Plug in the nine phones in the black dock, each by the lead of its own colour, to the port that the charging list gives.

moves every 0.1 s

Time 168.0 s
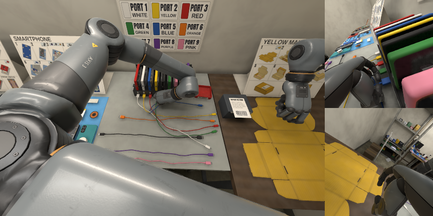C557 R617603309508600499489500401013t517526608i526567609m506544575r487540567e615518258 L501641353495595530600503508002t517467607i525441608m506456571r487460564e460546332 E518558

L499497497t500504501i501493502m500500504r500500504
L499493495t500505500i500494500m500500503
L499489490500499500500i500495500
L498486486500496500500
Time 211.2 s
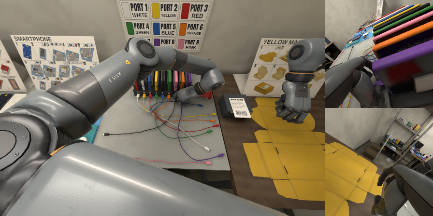C557 R616603309508600499489500401013t517526608i526567609m506544575r487540567e615518258 L528641354495598519598501520003t517468607i525442609m506455563r486456556e484554325 E518558

L500500505t502489495i499510494r500501501
L499501505t502487494i499512493
L500501505t503486493i499514492
L500501506t504484492i499515490
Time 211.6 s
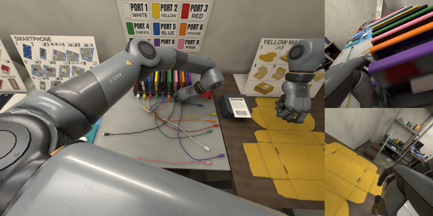C557 R616603309508600499489500401013t517526608i526567609m506544575r487540567e615518259 L528641355495598519598501520003t516468607i525442609m506455563r486457556e485554325 E518558

L500501507t505482491i499517489
L500501508i499518488
L500501509
L500501509
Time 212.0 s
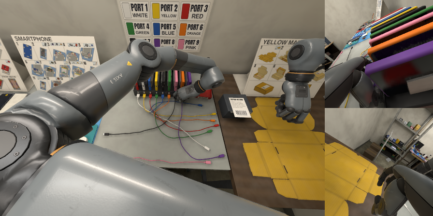C557 R616603309509600500489500401013t517526608i526567609m506544575r487540567e615518259 L528641357495598519598501520002t515467607i525441609m506455563r486457557e485555325 E518558

L500501510500500499500
hold
hold
hold
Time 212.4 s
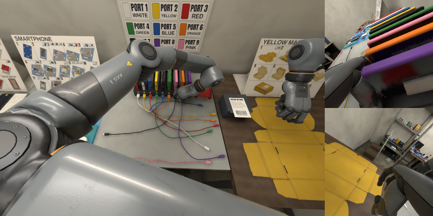C557 R616603309508600499489500401013t517526608i526567609m506544575r487540567e615518259 L528641358496598519598500520002t515467607i525441609m506455563r486457557e485555325 E518558

hold
hold
hold
L500501502500500500500t506486493i499514491
L500501501t502495498i500505497
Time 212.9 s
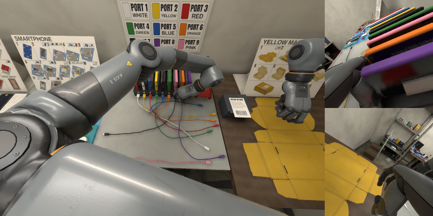C557 R616603309508600499489500401013t517526608i526567609m506544575r487540567e615518259 L528641358496598519598500520002t515467607i525441609m506455563r486457557e485555325 E518558

L500501500t500501500i500499500
Lt500502500
Lt500503500i500498500
Lt500503500i500497500
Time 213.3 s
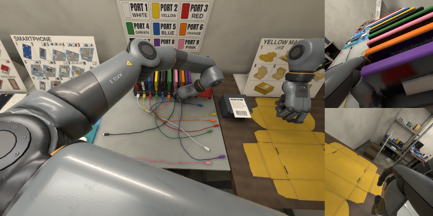C557 R616603309508600499489500401013t517526608i526567609m506544575r487540567e615518258 L528641357496598519598500520005t515469607i525440609m506455563r486457557e485554324 E518558

Lt500503500i501495500
hold
L499500499500501500500t500501500i500496500
L499501491503504501500
